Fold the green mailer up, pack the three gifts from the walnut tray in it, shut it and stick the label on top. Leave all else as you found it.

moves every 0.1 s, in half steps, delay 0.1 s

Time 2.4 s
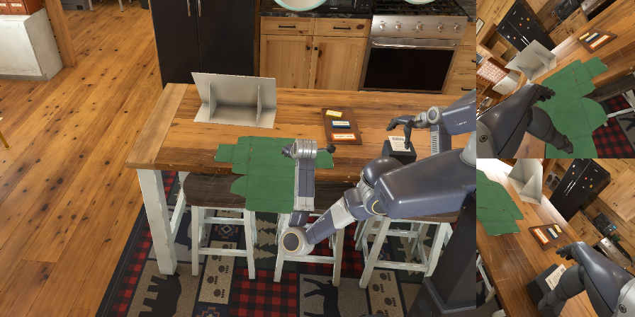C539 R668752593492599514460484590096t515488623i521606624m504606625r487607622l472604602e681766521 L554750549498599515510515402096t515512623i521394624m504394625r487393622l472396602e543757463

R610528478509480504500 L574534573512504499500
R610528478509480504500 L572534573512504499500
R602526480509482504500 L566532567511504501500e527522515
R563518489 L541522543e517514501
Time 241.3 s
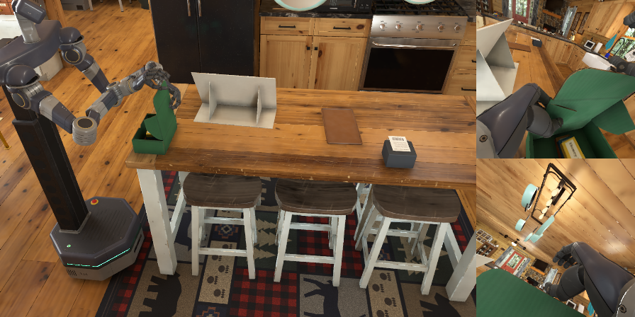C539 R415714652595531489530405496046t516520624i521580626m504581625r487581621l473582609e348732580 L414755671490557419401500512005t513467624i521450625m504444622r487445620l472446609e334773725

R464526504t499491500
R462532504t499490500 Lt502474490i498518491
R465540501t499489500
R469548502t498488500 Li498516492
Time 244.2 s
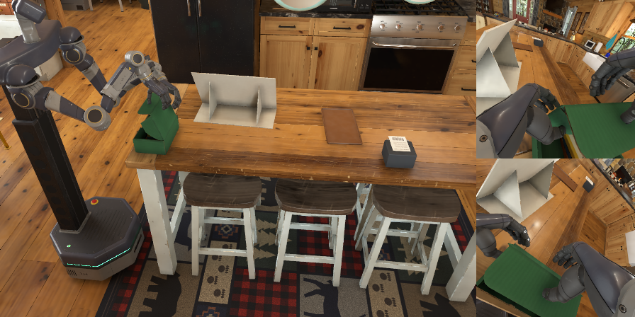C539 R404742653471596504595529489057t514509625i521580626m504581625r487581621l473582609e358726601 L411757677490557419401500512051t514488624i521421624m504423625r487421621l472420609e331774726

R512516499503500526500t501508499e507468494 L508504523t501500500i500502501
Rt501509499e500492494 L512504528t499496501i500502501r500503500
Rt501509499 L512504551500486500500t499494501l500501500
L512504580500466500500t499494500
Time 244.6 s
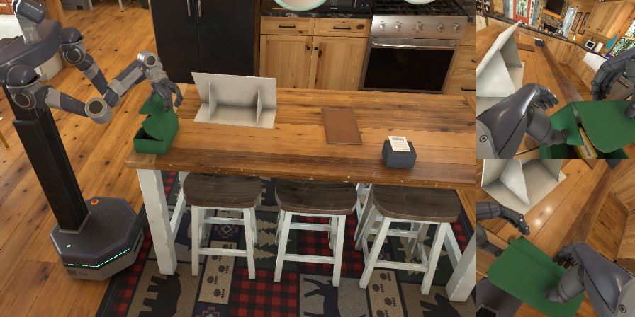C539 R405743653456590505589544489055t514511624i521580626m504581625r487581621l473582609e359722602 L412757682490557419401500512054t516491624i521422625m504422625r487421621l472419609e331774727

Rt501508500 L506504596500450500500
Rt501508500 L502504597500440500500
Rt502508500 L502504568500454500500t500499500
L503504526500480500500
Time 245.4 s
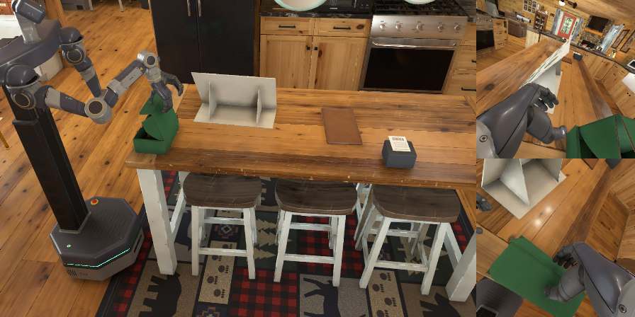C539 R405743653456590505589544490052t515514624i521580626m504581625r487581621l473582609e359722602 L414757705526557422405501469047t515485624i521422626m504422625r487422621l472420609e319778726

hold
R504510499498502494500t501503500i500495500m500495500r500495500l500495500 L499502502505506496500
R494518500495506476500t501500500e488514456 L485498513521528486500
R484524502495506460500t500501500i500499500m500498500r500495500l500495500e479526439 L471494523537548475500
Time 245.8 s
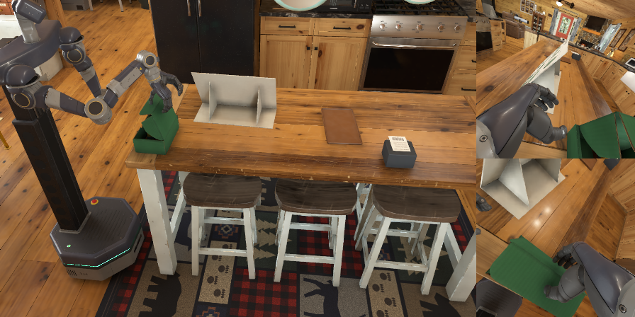C539 R404744653463593504592537487050t514512624i521577626m504577625r487577621l473579609e358723599 L412757706521562424403507478047t515484624i521422626m504422625r487422621l472420609e320778727

R478528502494504456500t501510499i500499499r500497500l500497500e475536449 L463490525544556471500
R478528502495504460500e477536461 L461490523545560469500e512490534
R480528503496502462500 L461492523547562468500
R484526502494502464500 L461494525547562468500
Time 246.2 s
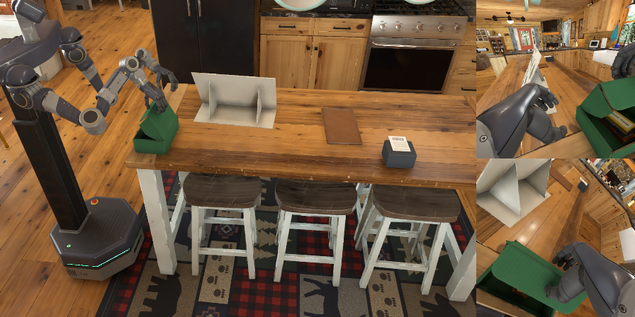C539 R400748653489599502598511484046t515516624i521576625m504578625r487574621l473576609e355728592 L403755711509579440406527521047t515484624i521422626m504422625r487422621l472420609e324776732

R484526502495500468500t501506500 L461492523547562468500
R485528504496500470500 L461494523545560469500
R482528503496500472500t501506500i500498500m500498499r500498500l500498500 L461492523545558469500e502482551
R478530504496500472500 L464494520539550475500e488482561
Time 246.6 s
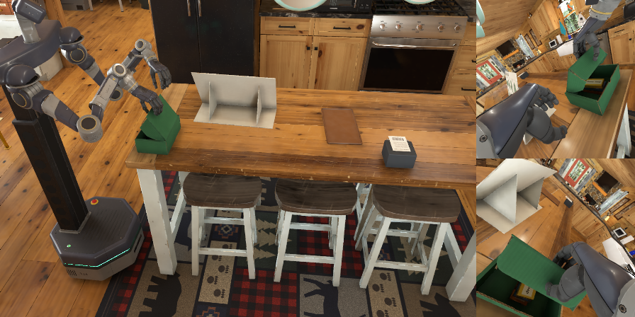C539 R396753654514599497598486484042t515519624i521576625m504577625r487574621l473575609e350735587 L393753719511595470439530574047t515484624i521422626m504422625r487422621l472420609e330771743

R476532505496500472500 L480498512521528486500e484490540
R476534505496500472500r500499500 L496502501505510496500
R478538502496500472500
R478540502496500470500t501506499i500496500m500498500l500498500
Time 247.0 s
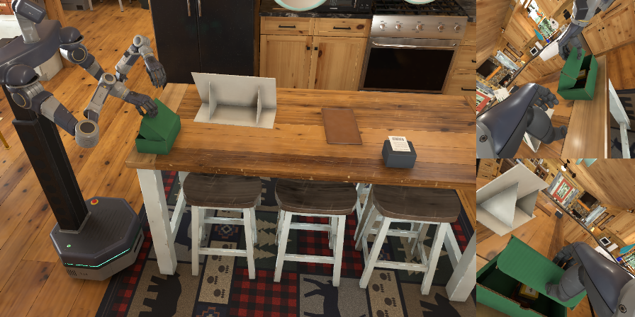C539 R391758655532595494593467484042t515519624i521575625m504576625r487574622l473574609e348739585 L389753721513597478451526583047t515484624i521422626m504422625r487422621l472420609e329769748

R478542504496500470500 L506502498
R480546503496500470500
R484548502496500472500
R488542503497498476500
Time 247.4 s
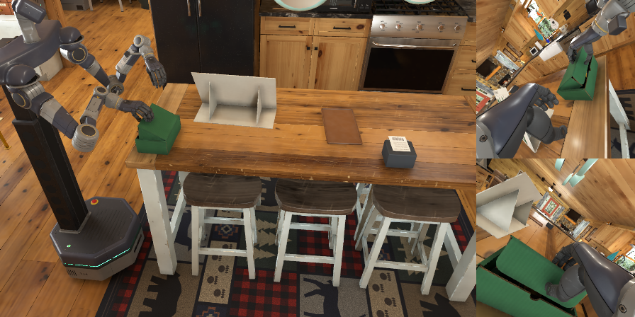C539 R387766655554583490582445486042t515519624i521575625m504576625r487574622l473572609e344744585 L389753721513597478451526583047t515484624i521422626m504422625r487422621l472420609e329769748

R494526502t500507499
R500512500
hold
R502506499500500500500
hold
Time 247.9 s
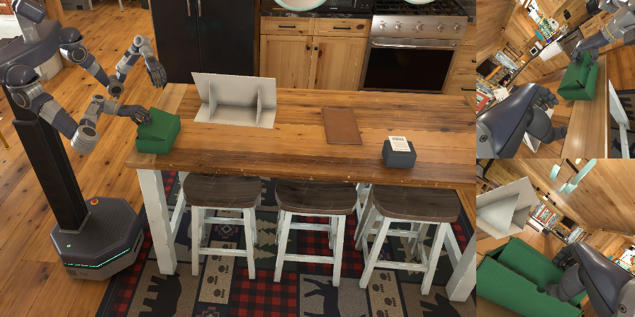C539 R386769656559580490579440487042t515519624i521575625m504576625r487574622l473572609e344745585 L390753721513597478451526583047t515484624i521422626m504422625r487422621l472420609e329769748

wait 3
L503502497
hold
hold
R504498501503500512500t499506500
R506492500504500522500t500502500i500498500m500499500
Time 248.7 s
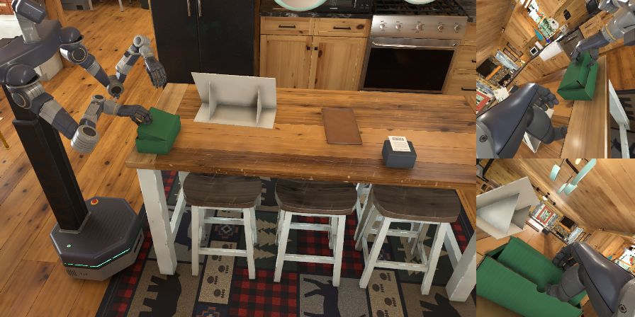C539 R386769656559580490579441487041t515519624i521575625m504576625r487574622l473572609e344745585 L389753721513597478451526583047t515484624i521422626m504422625r487422621l472420609e329769748

R507492502505498524500t501500500i500501500m500501500r500501500
R505494503505498526500t501499500i500502500m500502500r500502500l500502500
R503498503506498528500t500498500i500503500m500503500r500504500l500504500
R499504502504498528500t500496500i500504500m500504500r500505500l500505500
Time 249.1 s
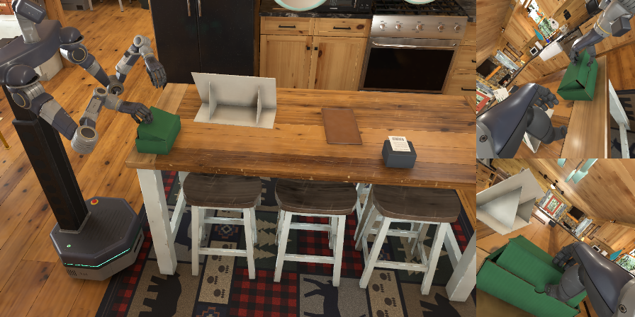C539 R386767656542590493589457485045t515518624i521577625m504578625r487575622l473573609e343746585 L389753720513597478451526583047t515484624i521422626m504422625r487422621l472420609e329769748

R494506502503500526500t500490500i500510500m500509500r500512500l500514500e508500512
R490510501503500526500t500491500i500511500m500510500l500514500
R490514501505500524500t500493500i500509500m500509500
R490518501504500522500i501505499
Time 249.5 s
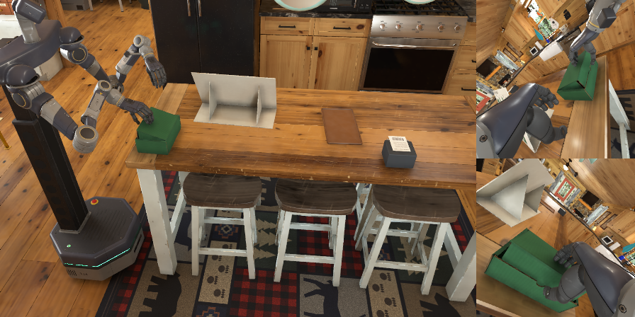C539 R383767657526596496595474485062t515510624i521586625m504587625r487585622l473587609e344746586 L389753721513597478451526583047t515484624i521422626m504422625r487422621l472420609e329769748

R492522500503500520500m501502500
R494526500503500518500i500499500
R498526501502500514500i500497500m501497500
R500526500501500510500i500496501m500496501
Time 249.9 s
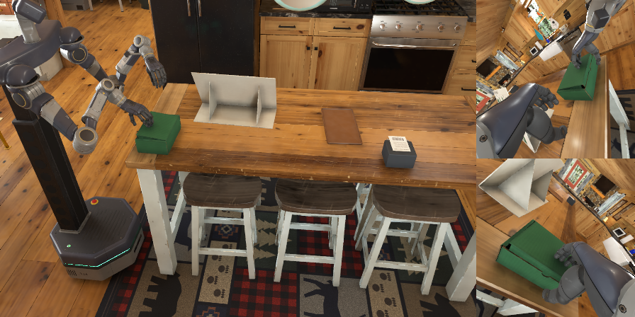C539 R380772657510599498598489484071t515506624i521591625m504594625r487587622l473590609e342749587 L390753721513597478451526583047t515484624i521422626m504422625r487422621l472420609e329769748

R500526500502500508500m500495500
R502526499502500506500m500495500e498504501
Rm500495501
R501524498i500499500m500494501
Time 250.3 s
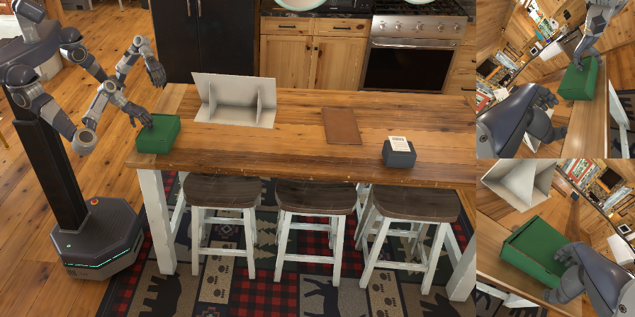C539 R380774657508600499598492484069t515506624i521588625m504592625r487587622l473590609e342749587 L389752721513597478451526583047t515484624i521422626m504422625r487422621l472420609e329769748

Rm500493501 L508502498
Rm500492501
R500518500t500505500i500495500m500493501r500496500l500496500
R498494499i500494500m500489501r500495500l500495500
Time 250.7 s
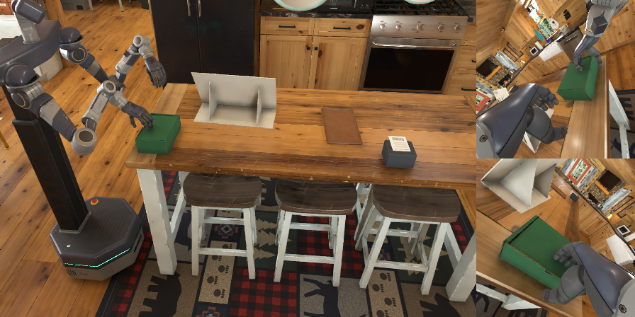C539 R380774657509600499598491485068t515506624i521587625m504591625r487587622l473590609e342749586 L389752721513597478451526583047t515484624i521422626m504422625r487422621l472420609e329769748

R494464500t500505500r500495500l500496500
R494440500t500505500m500501500r500497500l499497500
R491434498t501518498i500491499m500500499r500498500e529470521
R489448484500494500500t500501500i500499500m500498499e515474496
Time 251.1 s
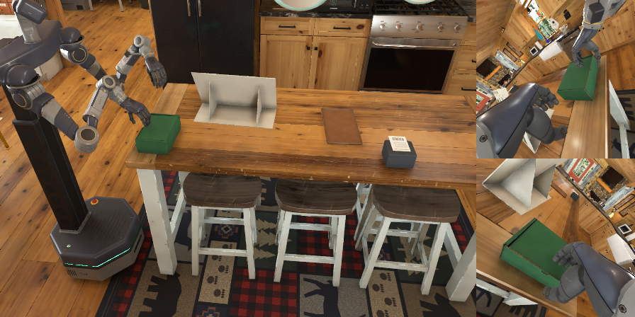C539 R378765657506600499599494484054t515513624i521581625m504584626r487582622l473584609e346745589 L390752720513597478451526583047t515484624i521422626m504422625r487422621l472420609e329769748

R491466461501484498500t500507499i500495500m500493499e490486463
R492476427503472495500t499492501i500504501m500498501e452500418
R492480403504462493500m500500501
R490488391504456493500e364546401
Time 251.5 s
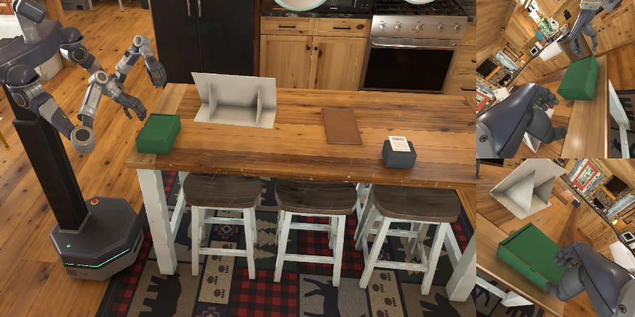C539 R376757647509600501600491500046t515518624i521578625m504580625r487581622l472583609e334745572 L390752721513597478451526583047t515484624i521422626m504422625r487422621l472420609e329769748

R492492390504454491500e340574441
R495492393503454489500e338562462
R498496387501450487500e344534471
R499500376501448487500
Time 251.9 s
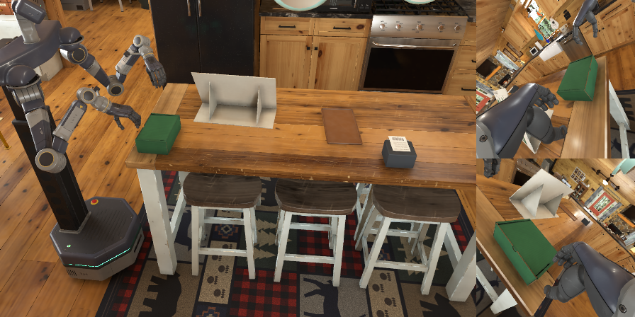C539 R374754626514599508595484529052t514514625i521580626m504580626r487581622l472583609e309756563 L389752720513597478451526583047t515484624i521422626m504422625r487422621l472420609e329769748

R499500369503446489500
R499498384505452488500
R500498434504472491500
hold
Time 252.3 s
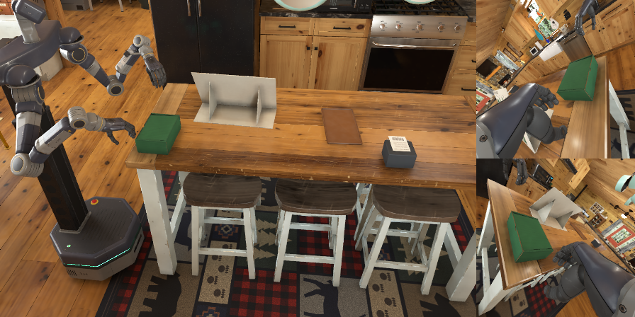C539 R373753598520597517574474562052t514514625i521580626m504580626r487581622l472583609e289756559 L389752720513597478451526583047t515484624i521422626m504422625r487422621l472420609e329769748

hold
hold
hold
hold
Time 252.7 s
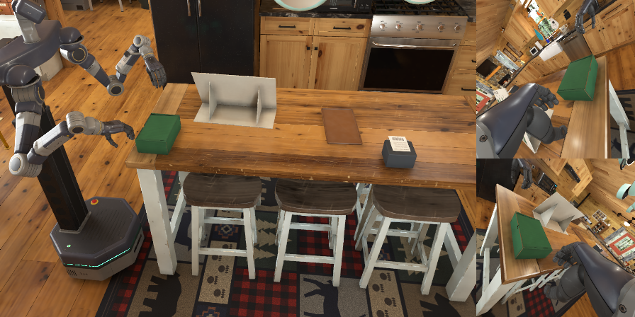C539 R373753598520596517573474563052t514514625i521580626m504580626r487581622l472583609e289756559 L389752720513597478451526583047t515484624i521422626m504422625r487422621l472420609e329769748

hold
hold
R502502499
hold
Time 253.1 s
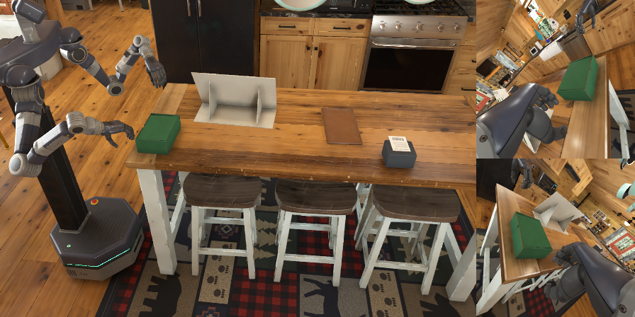C539 R373753598520597517573474563052t514514625i521580626m504580626r487581622l472583609e289756559 L389752720513597478451526583047t515484624i521422626m504422625r487422621l472420609e329769748

hold
hold
B500503499
B499508497
R504502501 B498514494
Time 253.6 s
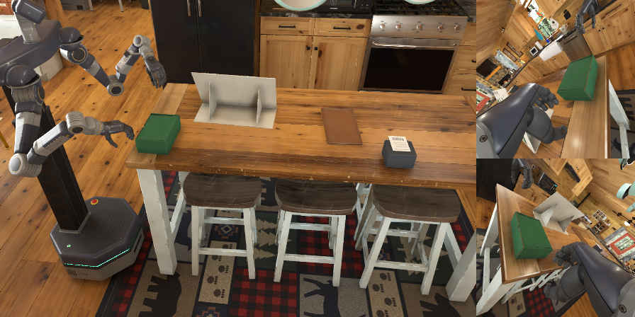C539 R372753598520596517573474563052t514514625i521580626m504580626r487581622l472583609e288756559 L389752720513597478451526583047t515484624i521422626m504422625r487422621l472420609e330769748

B497519492
B497524491
B496529489
B496534487
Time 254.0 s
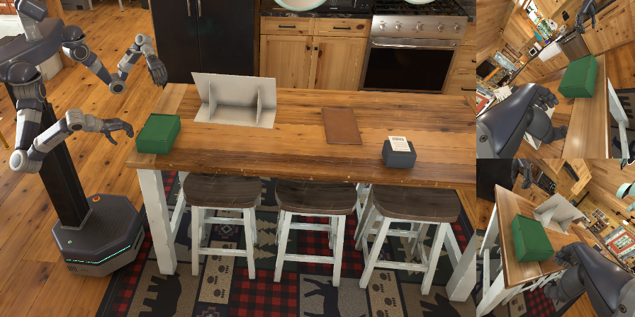C539 R371753603520596517574474562052t514514625i521580626m504580626r487581622l472583609e286756567 L390752726513597478453526584047t515484624i521422626m504422625r487422621l472420609e331769755

B495538485
B495542484
B494546482
B494550481
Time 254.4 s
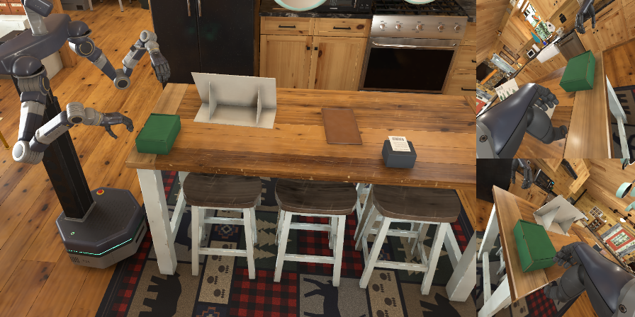C539 R368753617521596516577474558052t514514625i521580626m504580626r487581622l472583609e280756588 L394752738511597477457526587047t515484624i521422626m504422625r487422621l472420609e337769773

B494554479
B494557478
B494560477
B493563477
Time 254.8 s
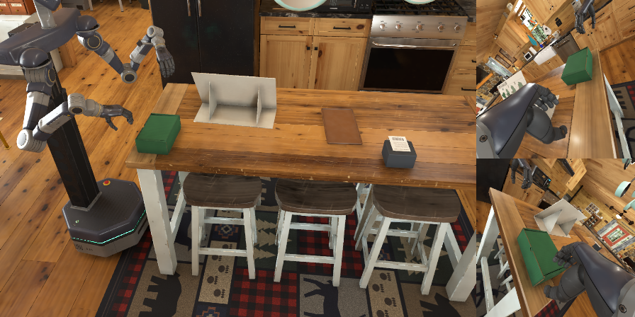C539 R365754634522596515581474552052t514514625i521580626m504580626r487581622l472583609e275756613 L399752754510597477463525589047t515484624i521422626m504422625r487422621l472420609e344769794

B493566475
B493568474
B492570473
B491571473
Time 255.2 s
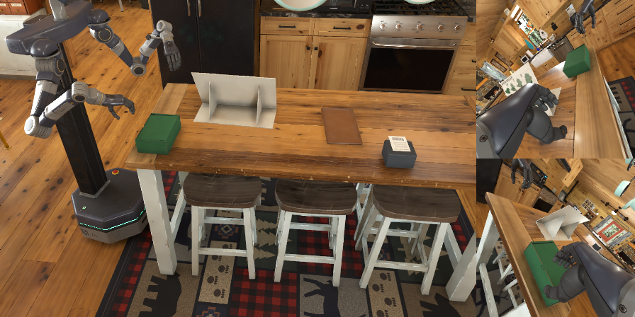C539 R363753657523596513585474546052t514514625i521580626m504580626r487581622l472583609e272756642 L406752774508597476470526592047t515484624i521422626m504422625r487422621l472420609e354769818

B491571472
B492572472
B492572472
B492572472
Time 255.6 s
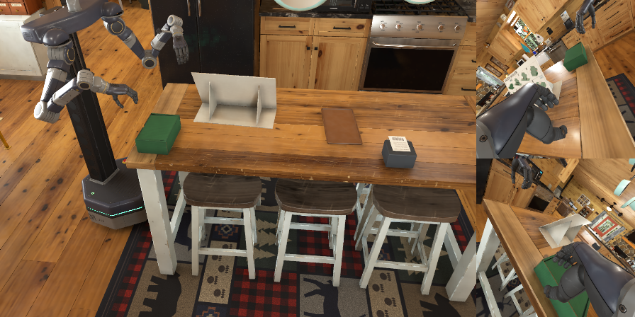C539 R362753682524596510588473539052t514514625i521580626m504580626r487581622l472583609e271756674 L415752794506597475478526594047t515484624i521422626m504422625r487422621l472420609e368769842

B492572472
B492572473
B492570473
B493568474
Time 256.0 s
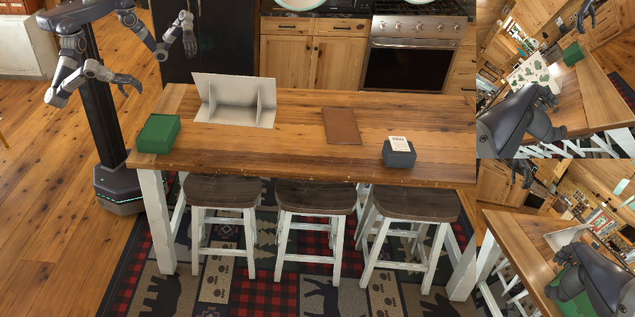C539 R364753703525596508591474532052t514514625i521580626m504580626r487581622l472583609e272756698 L425752811504597474485526595047t515484624i521422626m504422625r487422621l472420609e380769859

B493566474
B492563475
B492560475
B492557476
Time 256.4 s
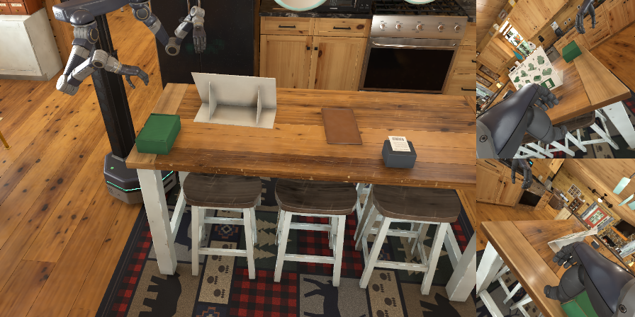C539 R369753728525597506593474524052t514514625i521580626m504580626r487581622l472583609e277756734 L439753830501597474494526596047t515484624i521422626m504422625r487422621l472420609e400769883

B492554478
L502502499 B493550480
B494547481
B494543483
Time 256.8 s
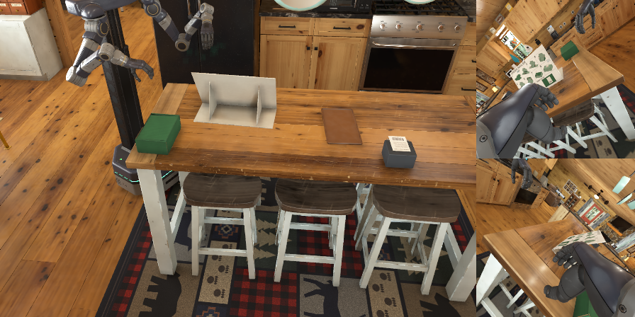C539 R372753743526597505595474519052t514514625i521580626m504580626r487581622l472583609e280756751 L448752841500597474499526597047t515484624i521422626m504422625r487422621l472420609e410769895

B495539485
B496534487
B496529488
B497524490
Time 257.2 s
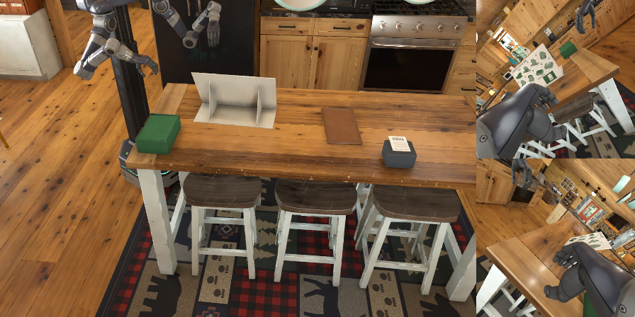C539 R376753757526597503596474514052t514514625i521580626m504580626r487581622l472583609e285756772 L457753851499597474504526597047t515484624i521422626m504422625r487422621l472420609e422769907

B498520492
B498515495
B498509497
hold
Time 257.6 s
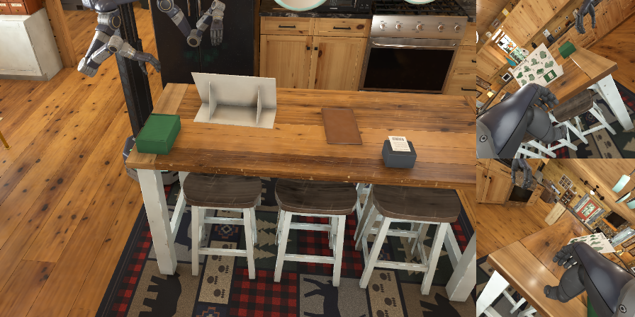C539 R378753763526597503596474512052t514514625i521580626m504580626r487581622l472583609e287756778 L461753855498597474506526596047t515484624i521422626m504422625r487422621l472420609e427769911

B502504497
B507509494
B512517489
B518524484
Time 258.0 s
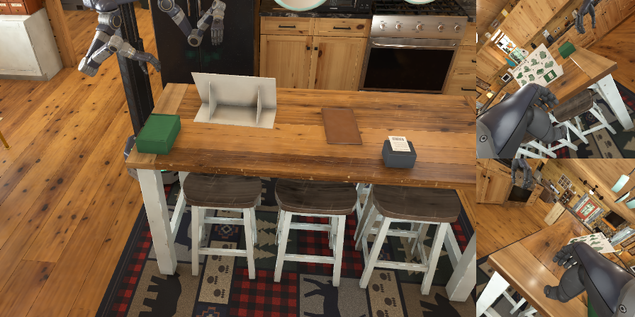C539 R378753763526596503596473511052t514514625i521580626m504580626r487581622l472583609e288756779 L462752854499597474507526596047t515484624i521422626m504422625r487422621l472420609e429769911

B523531479
B528537475
B532542472
B536546469
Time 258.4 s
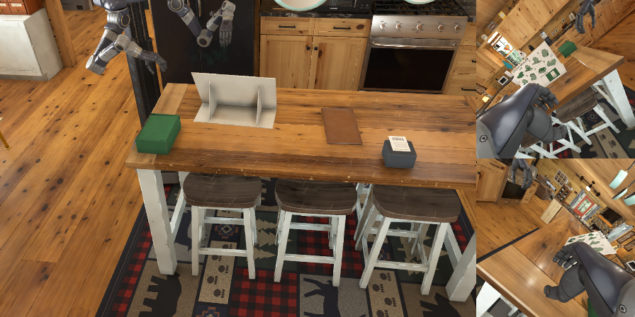C539 R388753764526596501596474505052t514514625i521580626m504580626r487581622l472583609e298756785 L477752850497597475513526596047t515484624i521422626m504422625r487422621l472420609e447769908

B539549466
B541552464
B542554463
R492504500500500500500 B545558463
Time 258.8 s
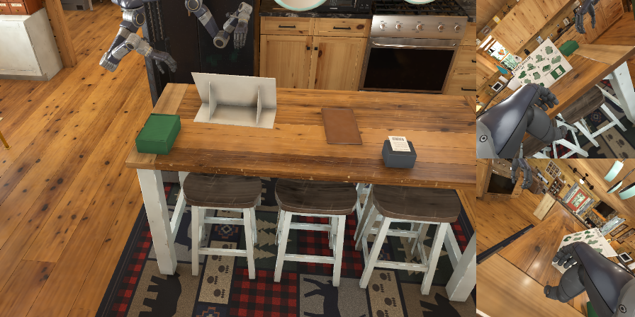C539 R406753763526597498596474494052t514514625i521580626m504580626r487581622l472583609e320757797 L504753838493597475524526594047t515484624i521422626m504422625r487422621l472420609e483770899

B543556463
B540552464
B538548466
B535545468
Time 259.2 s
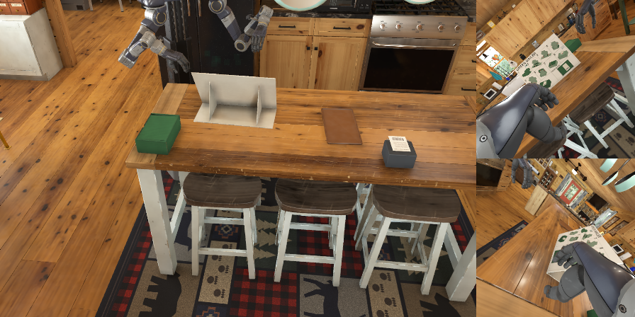C539 R421753761525597495595474483052t514514625i521580626m504580626r487581622l472583609e340757806 L528752825491597476534526590047t515484624i521422626m504422625r487422621l472420609e514770887

B532542471
R503504495 B528537475
B524531479
B519525483
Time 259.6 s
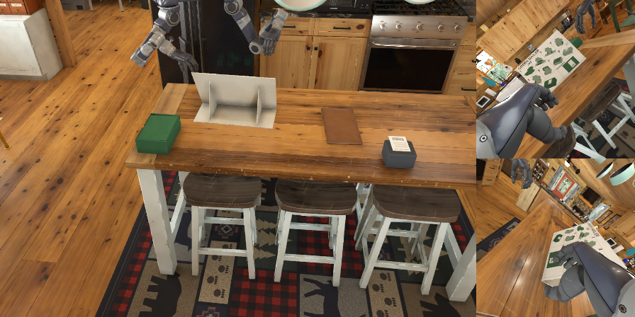C539 R433753758525597493594474476052t514514625i521580626m504580626r487581622l472583609e352757809 L544753814489597477541526587047t515484624i521422626m504422625r487422621l472420609e530770879

B513518488
B507511493
hold
hold
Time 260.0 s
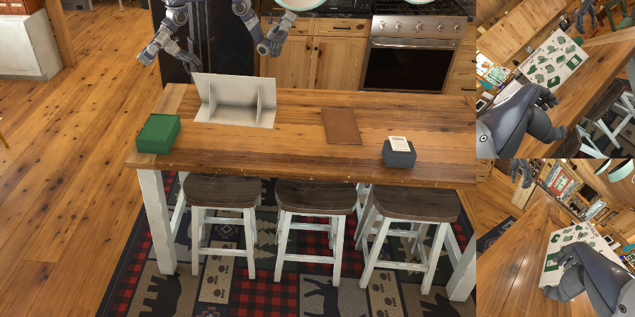C539 R438753756525597492592474472052t514514625i521580626m504580626r487581622l472583609e359757810 L551752808488597477544526586047t515484624i521422626m504422625r487422621l472420609e541770873

hold
hold
hold
hold
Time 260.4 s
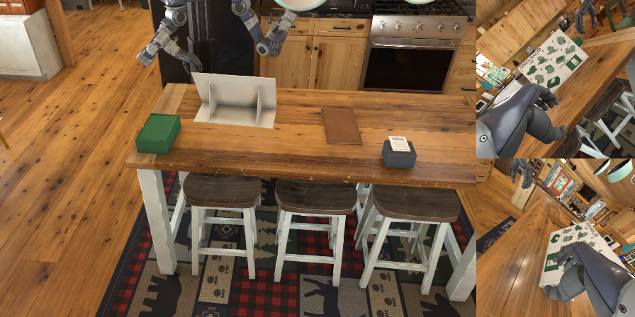C539 R437753757525597492592474472052t514514625i521580626m504580626r487581622l472583609e359757810 L550752808488597477544526586047t515484624i521422626m504422625r487422621l472420609e541770874

hold
hold
R497504497
B500501499
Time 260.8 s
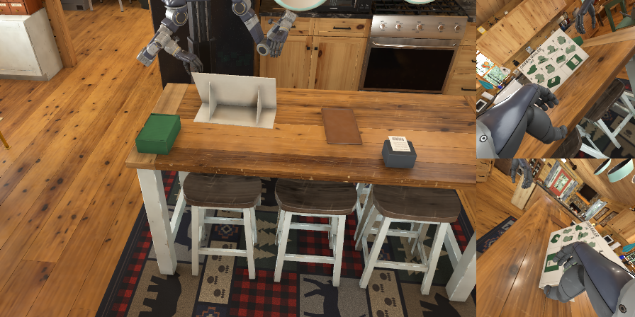C539 R438753757525597492593474472052t514514625i521580626m504580626r487581622l472583609e359757810 L551752808488597477544526586047t515484624i521422626m504422625r487422621l472420609e541770874

B500505496
B500510493
B500515489
B499520485
